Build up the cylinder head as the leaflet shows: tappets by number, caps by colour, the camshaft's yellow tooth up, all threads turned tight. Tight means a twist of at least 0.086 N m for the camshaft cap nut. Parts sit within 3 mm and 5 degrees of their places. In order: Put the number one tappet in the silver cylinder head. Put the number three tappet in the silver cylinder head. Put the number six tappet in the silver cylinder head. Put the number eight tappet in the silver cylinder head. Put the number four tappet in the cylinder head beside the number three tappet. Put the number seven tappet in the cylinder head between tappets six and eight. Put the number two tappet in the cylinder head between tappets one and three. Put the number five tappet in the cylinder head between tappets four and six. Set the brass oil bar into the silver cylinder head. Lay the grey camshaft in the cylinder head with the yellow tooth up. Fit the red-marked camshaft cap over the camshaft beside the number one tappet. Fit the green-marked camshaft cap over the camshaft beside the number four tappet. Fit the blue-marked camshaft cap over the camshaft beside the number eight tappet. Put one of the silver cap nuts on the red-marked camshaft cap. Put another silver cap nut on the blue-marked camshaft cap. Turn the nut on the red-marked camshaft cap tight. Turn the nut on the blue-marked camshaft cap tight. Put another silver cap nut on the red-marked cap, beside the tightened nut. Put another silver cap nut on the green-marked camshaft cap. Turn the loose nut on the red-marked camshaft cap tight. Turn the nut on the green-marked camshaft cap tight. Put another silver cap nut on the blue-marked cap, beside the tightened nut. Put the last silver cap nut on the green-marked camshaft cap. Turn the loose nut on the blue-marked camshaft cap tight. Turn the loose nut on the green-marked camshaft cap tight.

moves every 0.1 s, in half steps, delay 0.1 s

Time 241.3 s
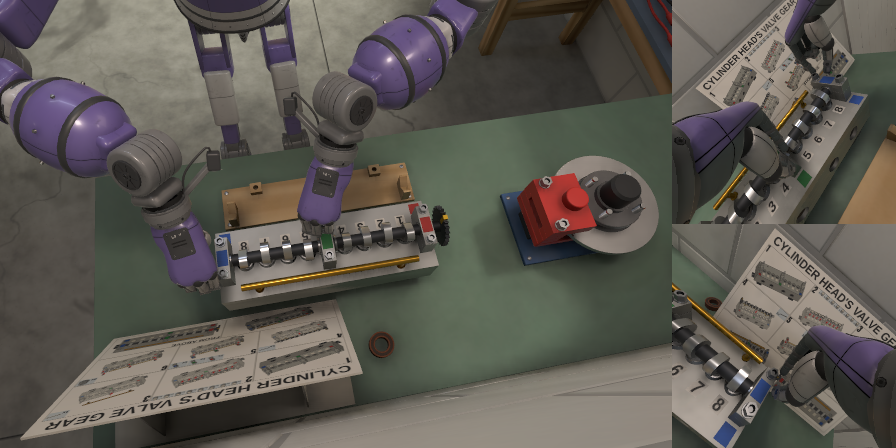C569 R453680293500600500534500406009t515530624i515564626m507543574r490540566e379629354 L494680317500600500525500597009t515470625i515436626m506457574r490460566e552634396

R552500514 L552500485
R541500532t502501500 L554500505
R514500536 L539502520t490496499
R481502528 L503502534
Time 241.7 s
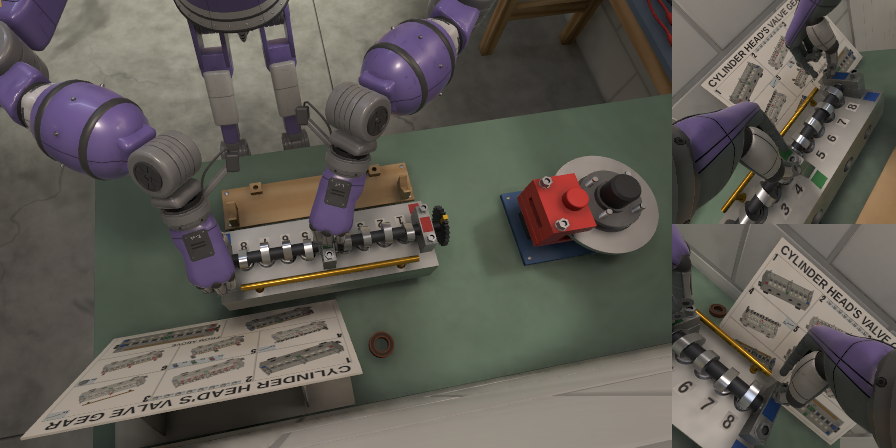C569 R461679294500600500534500406010t514528625i515564626m507543574r490540566e386629353 L501679314500600500525500597011t518473625i515437625m506457574r490460566e554634398

R455500507 L468500531t499499500
R446500487e463494510 L449498519t501500500
R459502468 L448500496i500501500
R475502458i499494498 L461502478i501507499
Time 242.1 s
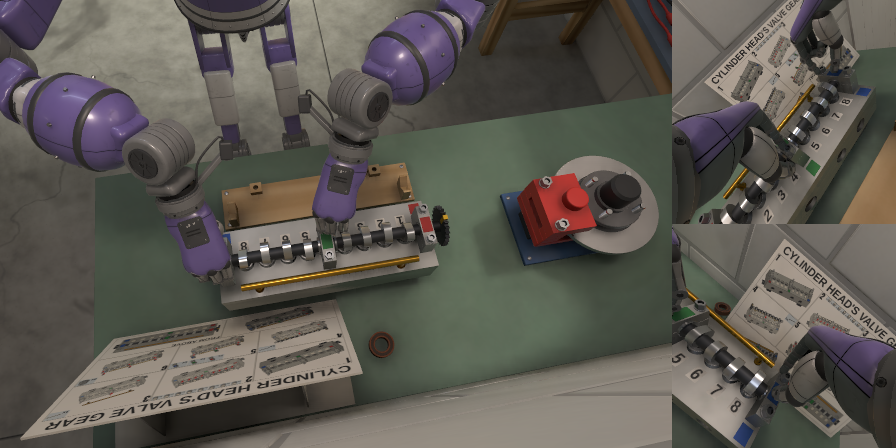C569 R457679297501600500535500406012t515530625i516569627m507543574r490540566e380629354 L499679319500600499524501597012t514470624i514430626m506457574r490460566e555634400

R515500472 L495502466
R547500490 L532500467i500501500
R552500514 L550500485e513490512
R539498533 L554500505
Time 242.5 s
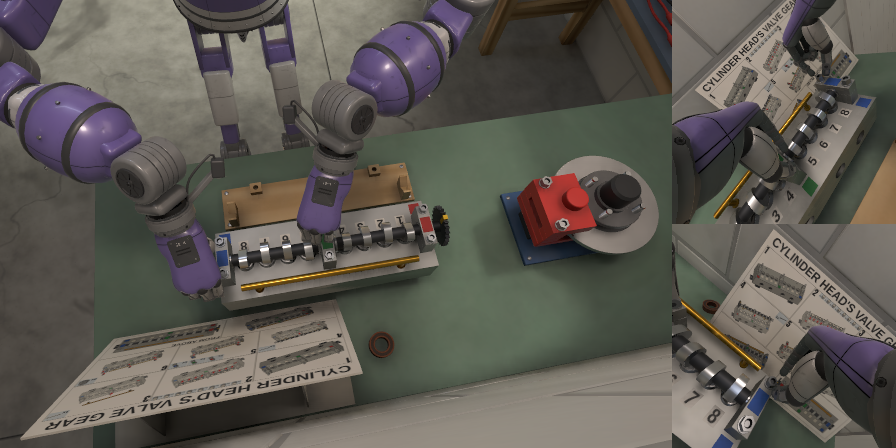C569 R457680291500600501534500406010t513528625i515563625m507543574r490540566e384629353 L496680314500600500525500597010t519471625i515437626m506457574r490460566e551634395

R514498526t504506499 L531500512t492495499
R478502504t501502500 L487502515
R465502491 L468498511t500499500
R478500494
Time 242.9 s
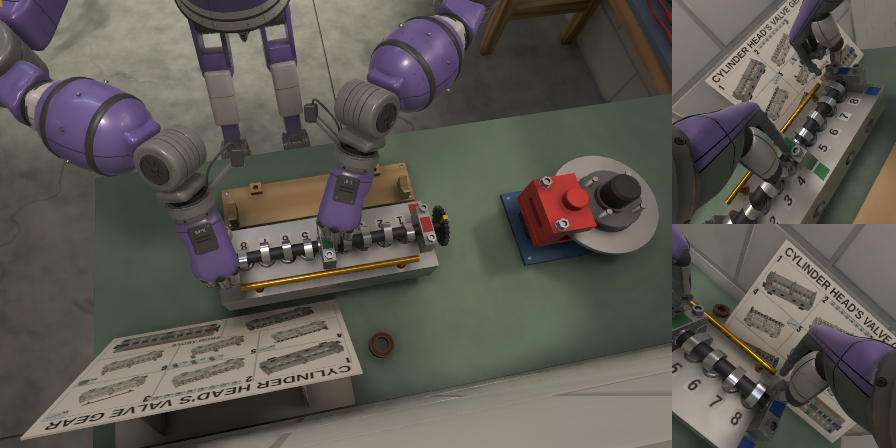C569 R460680295500600500534500406008t515530624i515563625m507543574r490540566e384629353 L502680316500600500525500597008t514470624i515437626m506457574r490460566e554633398

L496500501
hold
R502500500i500500501
hold
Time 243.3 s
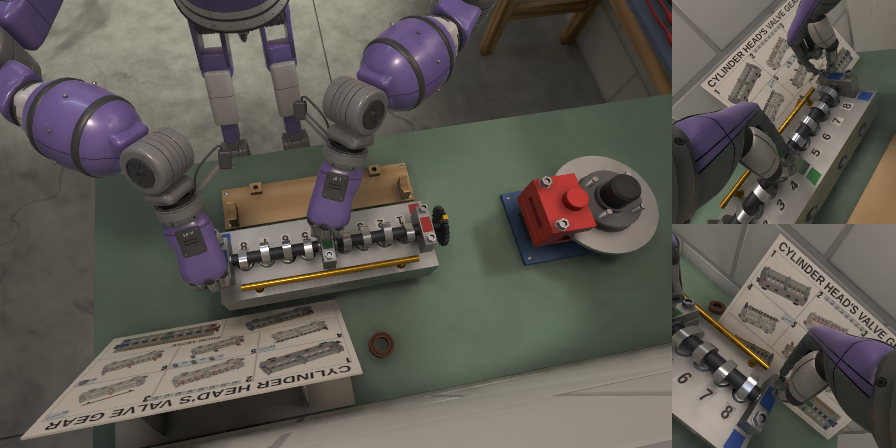C569 R458680295500600500534500406008t515530625i515563625m507543574r490540566e382629354 L499680316500600500525500597008t515470624i515437626m506457574r490460566e554634398

R500500498500504500500 L500500500500498500500
R500500500500516500500 L502500500500488500500
R502500500500528500500e515492495 L502500500500478500500
R500500500500534500500i500500499 L500500500500472500500
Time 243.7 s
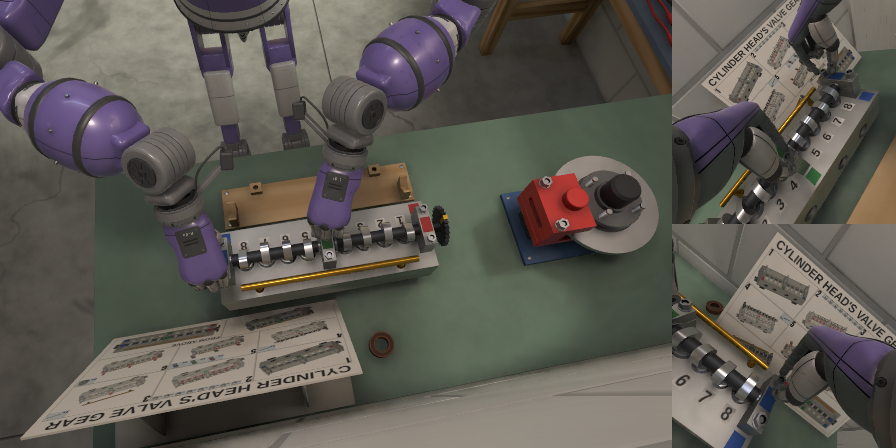C569 R457680294500600500530500405008t515530625i515564626m507543574r490540566e383629353 L499680316500600500522500598008t515470624i515437626m506457574r490460566e554634398

R500500500500536500500 L500500500500474500500
R500500500500536500500 L500500500500484500500
R500500500500536502500
R502500500500534502500
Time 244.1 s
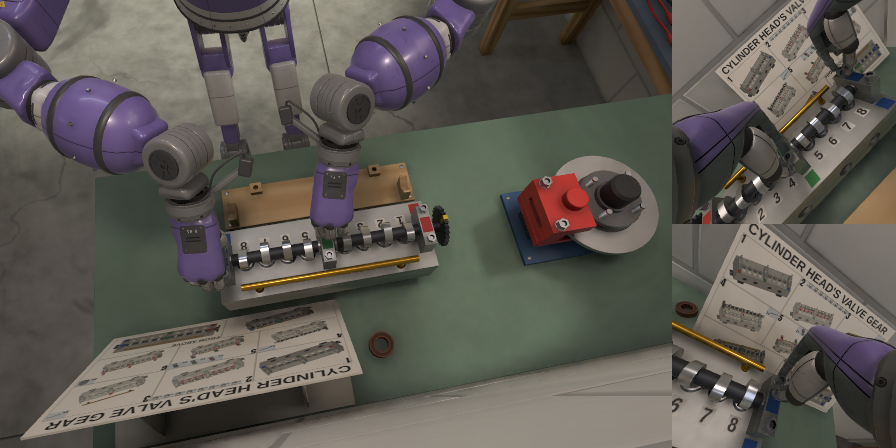C569 R457680294501600500505500400008t515530625i515563625m507543574r490540566e387629352 L499680316500600500505500600008t515470624i515437626m506457574r490460566e552634396

R502500500500536500500 L500500500
R500500500500536500500
R500500500500532500500
R500500500500520500500
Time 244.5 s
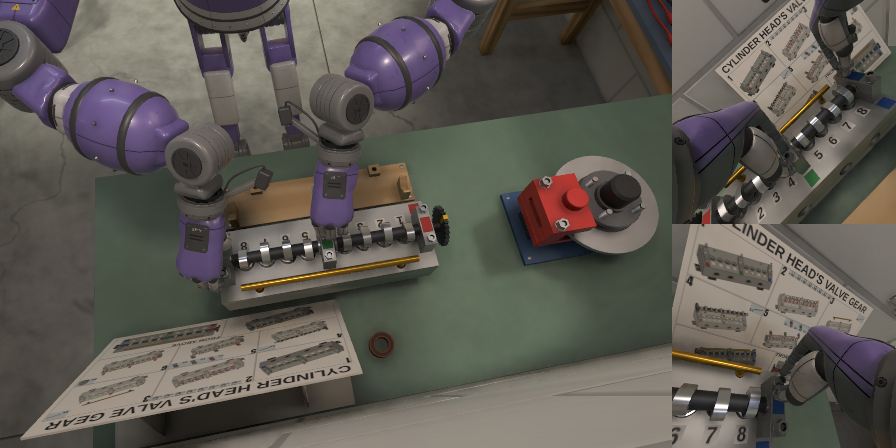C569 R458680294500600500479500402008t515530625i515563625m507543574r490540566e394629351 L499680316500600500505500600008t515470624i515437626m506457574r490460566e552635396

hold
hold
Rt500505500i500498501 Lt500496500i500504500
Rt500506500i500497501 Lt500495500i501506500
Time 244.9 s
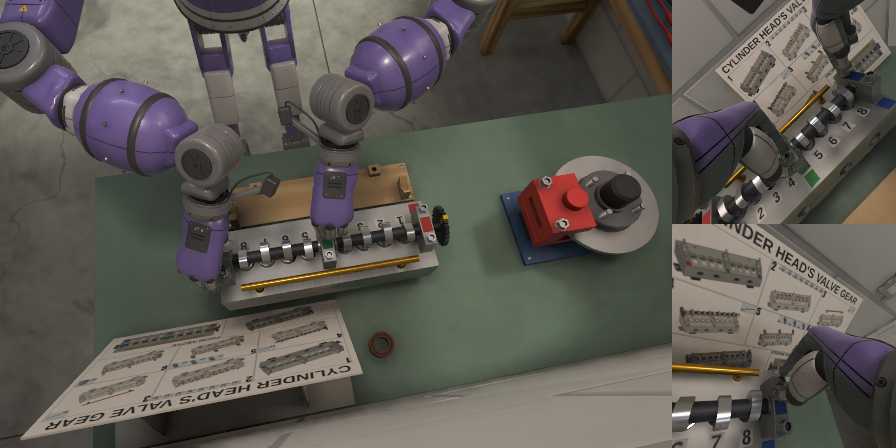C569 R458680294501600500471500404008t515530625i515563625m507543574r490540566e396629351 L499680316500600500505500600008t515470624i515437626m506457574r490460566e552634396

Rt500506500i501495500 Lt500495500i501506500
Rt500506500i501493500 Lt500500499i501506500
Rt500502499i500496499 Lt501489496i502511496r500500499
Rt502519492i503480492m500500498r500500499 Lt503472489i505527487m500500497r500500497
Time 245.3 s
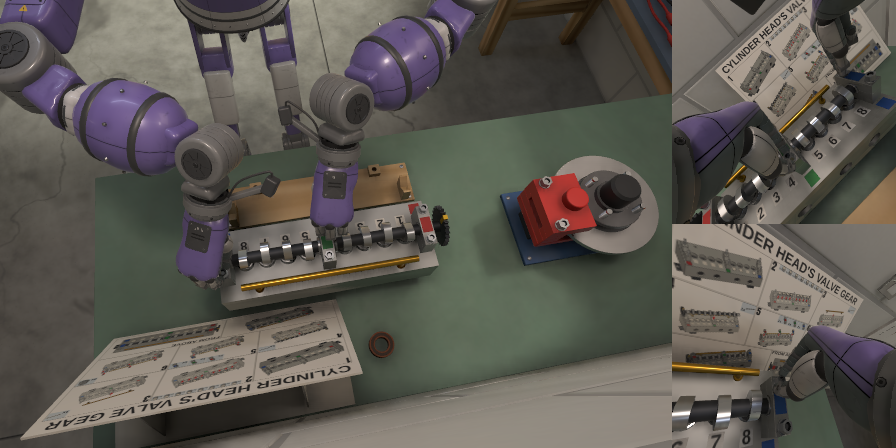C569 R458680294500600500471500404002t515535625i516561626m507543574r490540566e396629351 L499680316500600500505500600004t515467625i516441627m506457574r490460566e552634396

Rt504535482i507466481m500500497r500500497 Lt505459478i508539475
Rt506543474i509459473m500500497 Lt506457475i509540473m500500497r500500497
R500500502500502500500m500500497r500500497 L492498502500502500500t510462478m500500497r500500497
R498498502500510500500i509460474m500500497r500500497 L488498509500512500500t509478486i508534476m500500497r500500497
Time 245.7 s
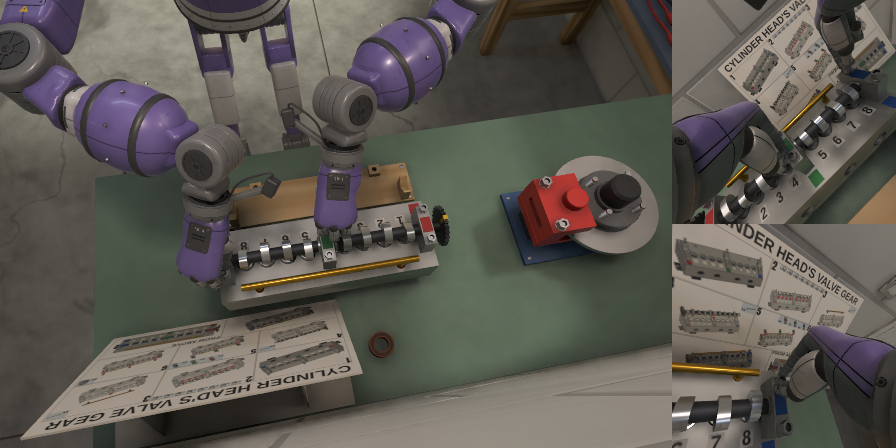C569 R458680294500600500471501404000t514537624i516558625m507544571r490540563e396629351 L500680315500600500504500600000t511447617i517449623m506457571r490460563e553634396

R498498502498520500500t508543474m500500497e520494500 L488498511500522502500t510481488m500500497r500500497
R500498502498520500500m500500497r500500497 L488498511502522502500t510480488i507533477m500500497r500499497
Lt511480487i508533477m500500497r500499497
Rm500500497r500501497 Lm500500497
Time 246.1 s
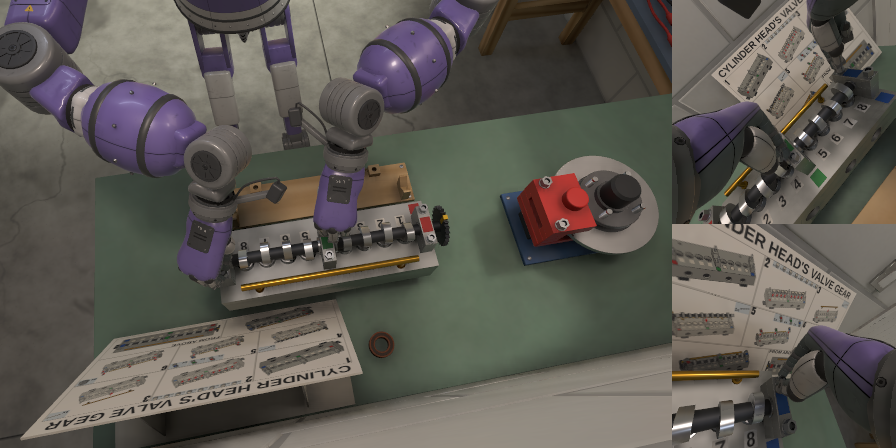C569 R458680294500600500461500408000t513538624i516558625m507544568r490540560e399629351 L501680315501600500514500599000t509445616i517451623m506455569r490460559e553634397

Lt511479487i507533477m500500497r500499498
Rt510542475m500500497 L498498502500500500500m500500497
Rm500501498r500501499 Lt510480486i508533477r500499499
Li508530479r500499499
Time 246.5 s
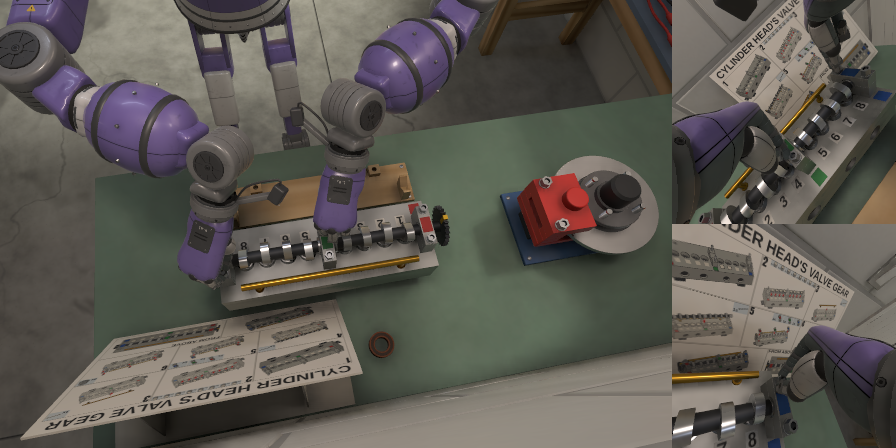C569 R458680294500600500460500408000t513538624i516558625m507544565r490541557e399629351 L501680315501600500515500599000t509444616i518454622m506453567r490458556e553634397

R498498502 Li506518487
Rm500500499r499501499 Lt508485490i504510493
Rt506527488i505473487r500501500 L500496500t506491494i503505497m500500498r499499499
R498498502500498500500t501505499i501495499m500500501r500500501 L500484502t502524511i498477513m500504508r500503511
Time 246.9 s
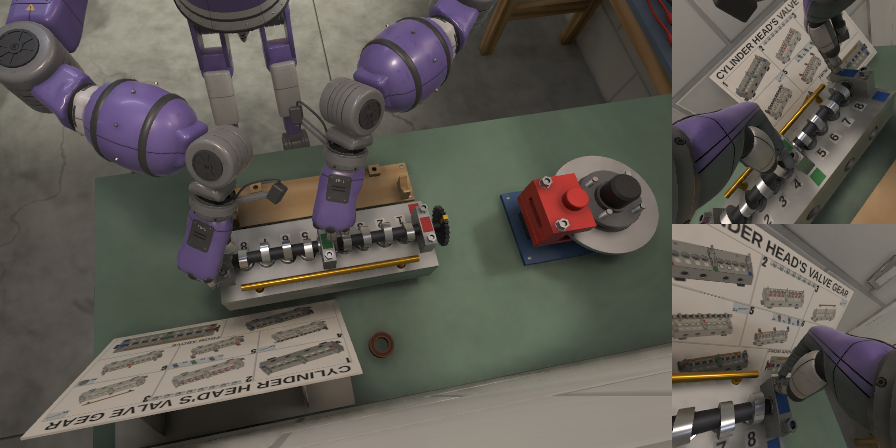C569 R458680295500600500460500408000t514538624i516559625m507545563r490542556e399629351 L500680315501600500515500599000t510440612i521469614m506452566r490457555e553634397

R498498502500496500500t500499500i500501500m500500501r501499501 L498476502t501531510i497466513m500505507r500503511
R498500502500496500500t500499500i500501500r500499500 L498482500t501534509i498464510
R498500500500496500500t500499499i500501499 Li499473505m500500503
R500498500500496500500t500498499i500501499 Lt502511501i499489500
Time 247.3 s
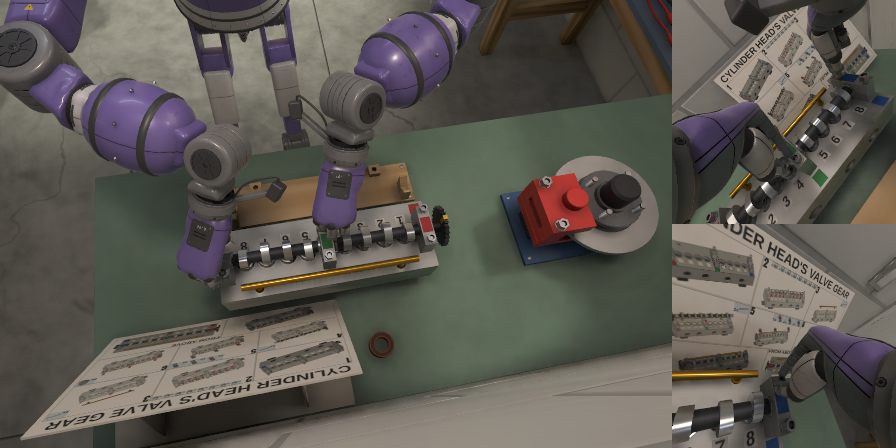C569 R458680295500600499462500407002t514536624i516562626m507545564r490542557e399629351 L500676315501600500515500599003t511466622i518441626m506457573r490460565e553633397

R500494500t500493500i499504500m500500502r500499503 Lt502503501
R500492500500498500500t501494500i499505500r500499505 Lt502500501i499500499
R500492500t501496501i499502500m500497505r500499506
Ri500499500m500499504r500499506 Li500501500
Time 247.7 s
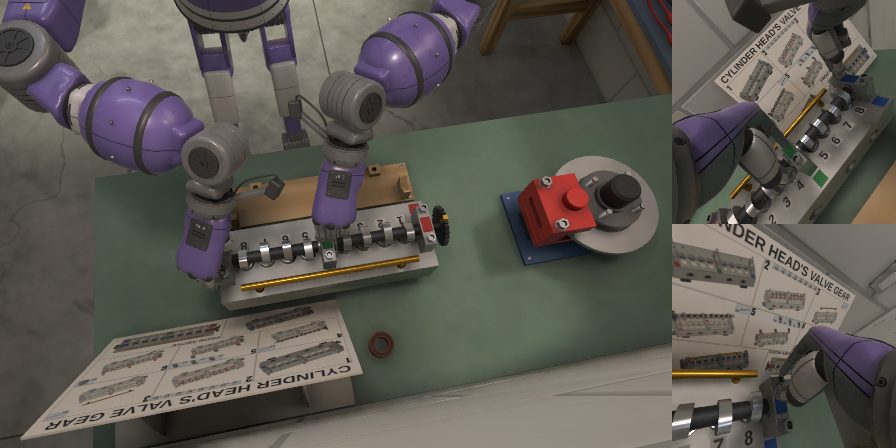C569 R458679295500600500464499407010t514530624i515565626m507545565r490541559e398628351 L500676315501600500515500599019t513476623i517430626m506456575r490460566e553633397

Ri500498500 Lt501499500i499501500
Rt500501500i500498500m500500502r500500503
Rm499500502
R500500500500504500500m499500502 L500498500500494500500
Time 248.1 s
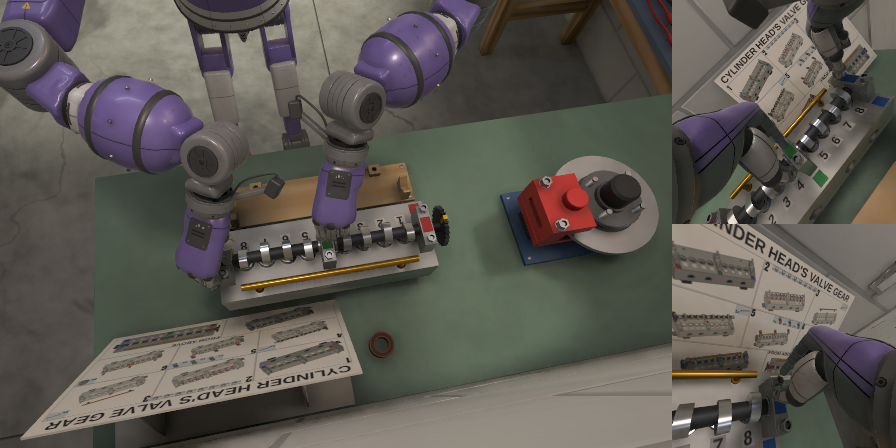C569 R458678295500600500464500407009t515530625i515564626m507543570r490540566e398628351 L500676315501600500515500599017t514475624i516431626m506456575r490460566e553633397

R500500500500516500500m500500502 L500498502500482500500i499500500
R500500498500526500500m500500502 L498500502500470500500
R502500498500530500500m500500502 L496500503500466500500t501499501
R502500498502532500500m500500502 L496500503500464500500
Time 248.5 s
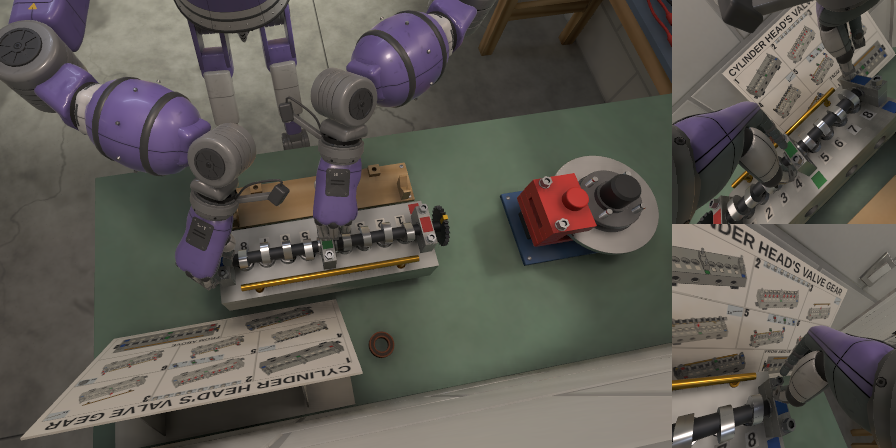C569 R458678294500600500453500412009t515530624i515564626m506543572r490540566e401628351 L500676316501600500501500600017t514475624i515431626m506456575r490460566e552633396

R502500500502532500500m500501502 L496500503498464500500
R500502500500526500500 L496500503498466500500
R500508500500516500500 L498500502500466500500e482496483
R500510500 L496500501500466500500
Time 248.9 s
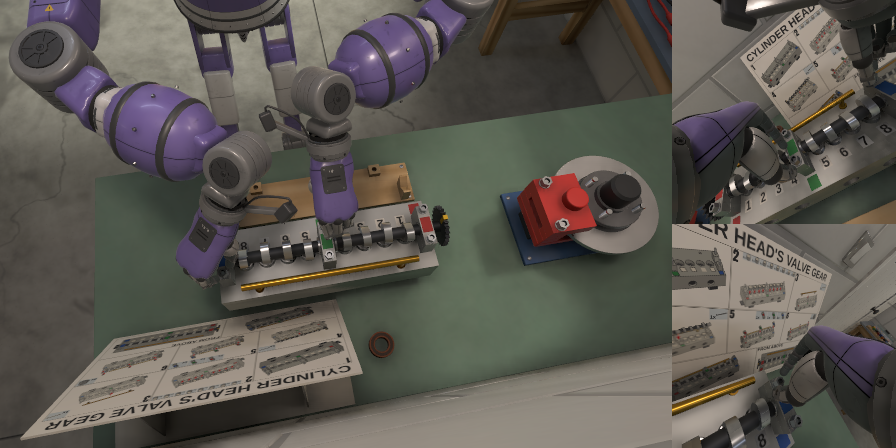C569 R458678294500600500436500423009t515530624i515564626m506544574r490540566e408629351 L500676316500600499476501597016t515474625i515431626m506456575r490460566e549634393

L498500500500464500500
L496506503500470500500
L498516502500484500500
L500524502
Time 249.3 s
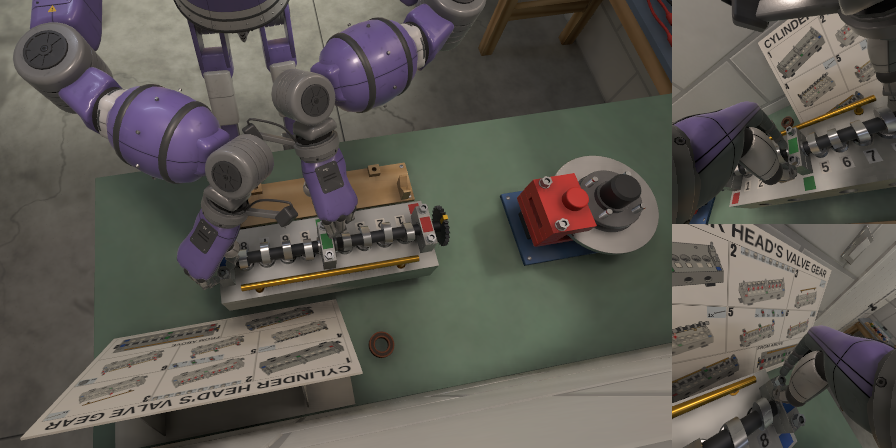C569 R458680294500600501435501424009t515530624i515564626m506544574r490540566e409630352 L499677317500600499455501589016t515474625i515431626m506456575r490460566e545634390

hold
hold
Rt500502500i500498500 L500500498t500497500i499504500
Rt500505500i500495500 Lt500494500i500507500
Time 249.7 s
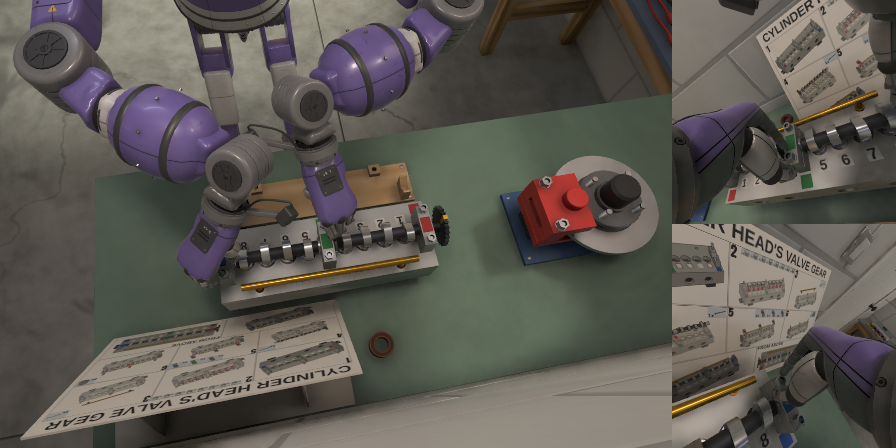C569 R458679294500600500435501424009t515530624i515564626m506544574r490540566e409629352 L499679317500600500454500589016t515474625i515431626m506456575r490460566e545635390

Rt500505500i500495500 Lt500494500i500508500
Rt500505500i500498500 Lt500495500i501508500
Rt501504499i501494499 Lt500495500i501508500
Rt502521492i504478491m500500498r500500498 Lt500495500i501508500
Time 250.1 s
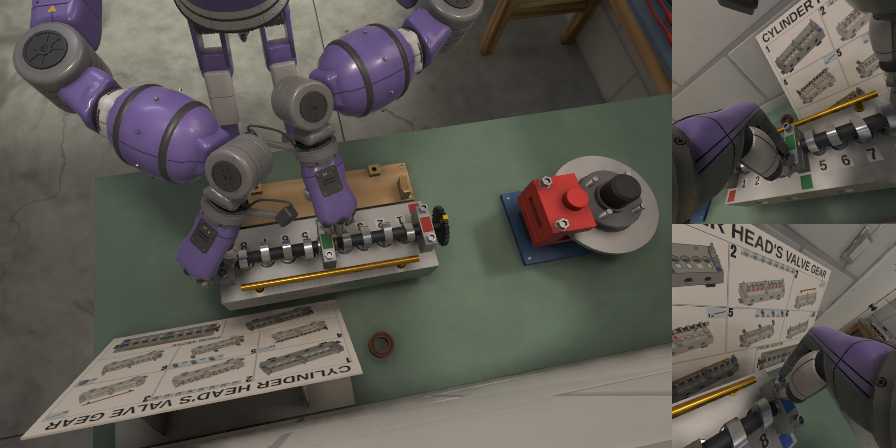C569 R458679294500600500435501424003t515534625i515561626m506544574r490540566e408629352 L499680317500600500455500589005t515468625i516440626m506456575r490460566e545635389

Rt505535482i508464480m500500497r500500497 Lt500495498i501510498
Rt506542476i509458473m500500497r500500497 Lt502478491i504524489m500500498r500500498
Ri509460474m500500497r500500497 Lt505463481i508537478m500500497r500500497
Rt500532480m500500497r500500497 Lt507455474i509541470m500500497r500500497
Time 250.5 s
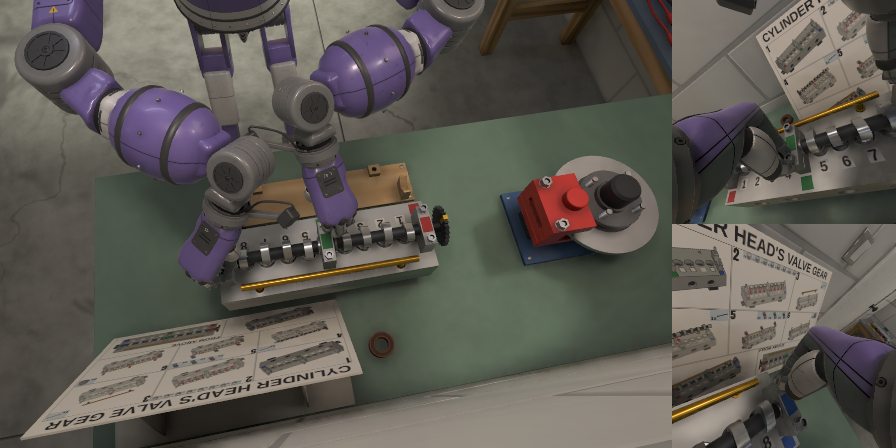C569 R458679293501600500435500424000t522551619i517553623m506544571r490540563e409629352 L499680316500600500454500589002t514467625i518446626m506456574r490460565e545635389

Rt499525484i508465477m500500497r500500497 Li508540472m500500497r500500497
R498500511500508502500t492487505i499507502m500500503r500500502 L499498504500506500500m500500497r500500497
R500500510500518502500t491491506m500500505r500500506 L501498504500516500500m500500497r500500497
R500500508500520500500t492494503i500498499r500500505 L501498504500522500500t512458476i509541472m500500497r500499497
